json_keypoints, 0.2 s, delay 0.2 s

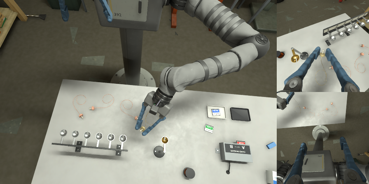R 327 -94 449, 0 0 -100, 10 -100 0, 124. L 619 120 170, 61 -35 -71, -57 -82 -9, 20. Camera 713 98 813, -37 -2 -93, -10 99 2
{"right": {"points": [326.9, -94.6, 569.1, 319.8, -22.6, 449.3, 333.9, -165.9, 448.8]}, "left": {"points": [545.1, 161.9, 254.5, 607.3, 103.3, 167.8, 630.2, 136.4, 171.3]}}

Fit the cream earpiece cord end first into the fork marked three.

{"right": {"points": [327.0, -94.4, 569.1, 319.9, -22.5, 449.2, 333.9, -165.8, 448.9]}, "left": {"points": [562.8, 168.4, 268.7, 605.0, 67.6, 216.2, 635.2, 83.8, 220.7]}}
